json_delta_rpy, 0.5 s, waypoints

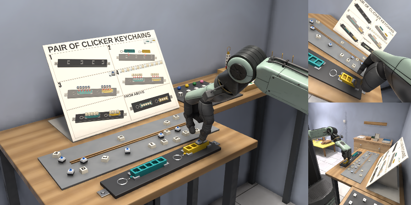R 508 117 59, 7 -2 -100, 100 3 7, 10, tips 19 35 149, 21 77 150, 8 52 89, -13 48 80. Base. Camera -148 647 486, 80 -47 -38, -51 -86 0

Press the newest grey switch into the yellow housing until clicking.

{"arm": {"position": {"x": 13.8, "y": -1.0, "z": -6.2}, "rotation": {"roll": -0.1, "pitch": 0.0, "yaw": 0.0}, "thumb": {"thumb_x": -0.2, "thumb_y": 0.2, "thumb_z": 0.0}, "index": {"index_x": -0.1, "index_y": -0.1, "index_z": 0.0}, "middle": {"middle_x": -0.6, "middle_y": -0.1, "middle_z": 0.1}, "ring": {"ring_x": 0.0, "ring_y": 0.0, "ring_z": 0.2}}, "base": {"forward": 0.1, "left": 0.0, "turn_left": 0.0}}
